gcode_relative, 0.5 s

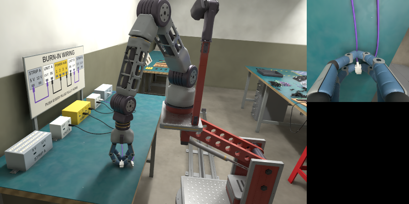R 525 412 15, 0 3 -100, -99 -14 0, 0, tips 19 -7 147, 18 2 147, -18 14 146, -18 -14 146. Base. Camera 363 1203 570, 5 -94 -34, -99 -8 6

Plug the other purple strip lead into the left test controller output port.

G91 G1 X32.9 Y-26.3 Z66.4 A0.8 B0.0 C-14.1 S0.0
